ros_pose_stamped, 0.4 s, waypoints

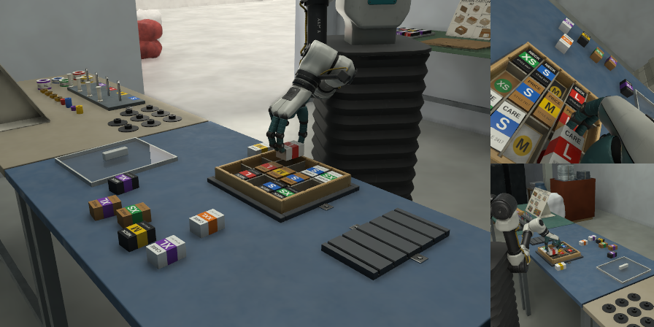R 438 -323 80, 0 -1 -100, 57 -82 1, 55, tips 16 10 124, 24 81 125, 6 80 125, -10 43 56, -22 42 51. Base. Camera 1587 -488 499, -93 4 -38, 5 100 -2
pose: {position: {x: 0.4383, y: -0.3227, z: 0.0802}, orientation: {x: 0.954, y: 0.301, z: 0.000, w: 0.003}}
gripper: {position: 0.0552}
thumb: {thumb_x: 0.0156, thumb_y: 0.0103, thumb_z: 0.1241}
index: {index_x: 0.0235, index_y: 0.0806, index_z: 0.1254}
middle: {middle_x: 0.0060, middle_y: 0.0804, middle_z: 0.1251}
ring: {ring_x: -0.0103, ring_y: 0.0431, ring_z: 0.0556}
little: {little_x: -0.0218, little_y: 0.0416, little_z: 0.0507}
base: {forward: 0.0000, left: 0.0000, turn_left: 0.000}

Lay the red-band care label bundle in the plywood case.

pose: {position: {x: 0.4379, y: -0.3234, z: 0.0563}, orientation: {x: 0.953, y: 0.304, z: 0.000, w: 0.006}}
gripper: {position: 0.0403}
thumb: {thumb_x: 0.0158, thumb_y: 0.0246, thumb_z: 0.1226}
index: {index_x: 0.0226, index_y: 0.0742, index_z: 0.1246}
middle: {middle_x: 0.0057, middle_y: 0.0720, middle_z: 0.1234}
ring: {ring_x: -0.0105, ring_y: 0.0435, ring_z: 0.0554}
little: {little_x: -0.0214, little_y: 0.0416, little_z: 0.0507}
base: {forward: 0.0000, left: -0.0001, turn_left: 0.001}
